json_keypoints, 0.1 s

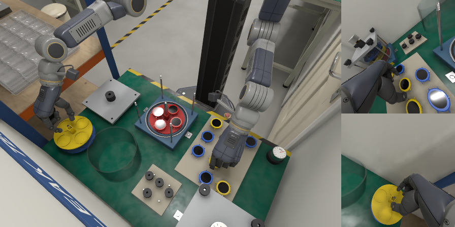R 703 -178 114, 0 19 -98, 100 2 0, 22, tips 15 21 124, 15 72 126, 7 44 74, -10 40 66, -21 39 59. L 504 285 52, 0 0 -100, -100 -3 0, 36, tips 15 -12 125, 15 -81 126, 6 -44 74, -10 -41 66, -21 -39 60. Base. Camera 783 305 691, -44 -32 -84, -56 83 -2
{"right": {"points": [702.9, -200.9, 232.0, 681.7, -178.3, 114.3, 723.3, -177.6, 114.3], "thumb": [15.0, 21.5, 124.2], "index": [14.9, 72.4, 125.7], "middle": [6.7, 43.6, 74.0], "ring": [-9.8, 40.5, 66.3], "little": [-21.1, 39.4, 59.4]}, "left": {"points": [504.1, 285.2, 171.7, 476.1, 284.4, 51.7, 531.8, 286.3, 51.6], "thumb": [15.0, -11.7, 124.5], "index": [14.7, -81.1, 125.8], "middle": [6.3, -43.7, 73.8], "ring": [-10.0, -40.7, 65.7], "little": [-21.4, -39.1, 59.5]}, "base": [0.0, 0.0, 0.000]}

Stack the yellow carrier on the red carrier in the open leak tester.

{"right": {"points": [702.8, -201.1, 227.1, 681.5, -178.4, 109.4, 723.3, -177.8, 109.4], "thumb": [15.0, 21.9, 124.2], "index": [15.5, 72.9, 124.9], "middle": [6.6, 43.7, 74.2], "ring": [-9.9, 40.5, 66.4], "little": [-21.0, 39.7, 58.9]}, "left": {"thumb": [14.9, -11.3, 124.5], "index": [14.7, -81.3, 125.3], "middle": [6.3, -43.6, 73.1], "little": [-21.3, -39.5, 59.0]}}
